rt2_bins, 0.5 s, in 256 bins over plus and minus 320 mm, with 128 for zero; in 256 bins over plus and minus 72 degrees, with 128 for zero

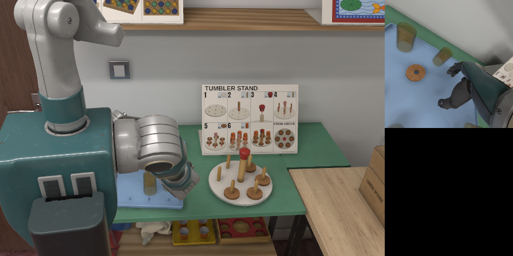R 605 -109 985, -3 -2 -100, 91 -41 -2, 74, tips 15 2 124, 24 91 125, 7 91 125, -10 40 66, -22 40 59. Base. Camera -535 -111 1867, 81 -18 -56, -19 -98 4

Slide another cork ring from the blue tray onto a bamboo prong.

0 146 156 113 128 128 140 58 128 128 128 128 128 128 128 128 128 128 128 128 128 128 128 128 128 128
